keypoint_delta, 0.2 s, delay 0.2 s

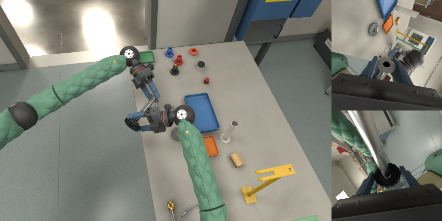R -71 855 467, -94 35 2, 34 92 -21, 69. L 7 852 594, 54 44 -72, 42 -88 -22, 49. Camera 1837, 6 85 53, 100 -7 0

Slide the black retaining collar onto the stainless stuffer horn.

R505500508504509497497490501 L500500500496509502504492498
